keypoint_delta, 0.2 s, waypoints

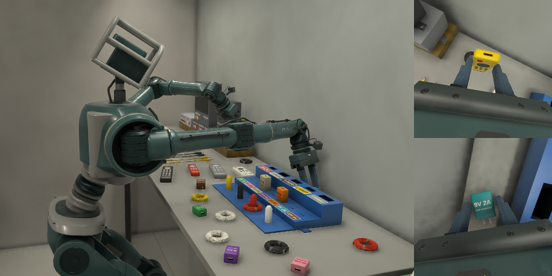R 375 433 1376, 26 93 -27, -72 0 -69, 48. L 145 284 1755, 58 73 37, 54 0 -84, 39. Base. Camera 463, 0 19 98, 100 -2 0

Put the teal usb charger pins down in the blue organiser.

R502513498500500501500500500 L500499500495502507505501491 B500500500
